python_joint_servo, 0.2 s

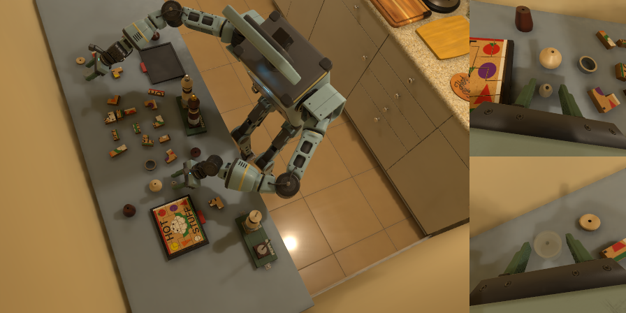R joints 121 62 -121 62 -121 29 60, 669 -656 38, 67 -38 -64, -49 -87 1, 70. L joints 99 30 -85 91 -137 46 45, 665 59 33, 66 -39 -65, -50 -86 1, 46. Torso joints 408. Base. Camera 952 581 1514, -35 -28 -90, -77 63 10
right.servo_j([2.120, 1.075, -2.114, 1.089, -2.115, 0.503, 1.053])
right.gripper.move(0.070)
left.servo_j([1.731, 0.524, -1.480, 1.591, -2.399, 0.803, 0.787])
left.gripper.move(0.046)
torso.move(0.408)
base.move(0.000, 0.000, 0.000)

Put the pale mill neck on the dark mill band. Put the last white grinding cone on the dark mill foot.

right.servo_j([2.080, 1.050, -2.111, 1.042, -2.112, 0.468, 1.063])
left.servo_j([1.719, 0.510, -1.500, 1.559, -2.421, 0.772, 0.798])
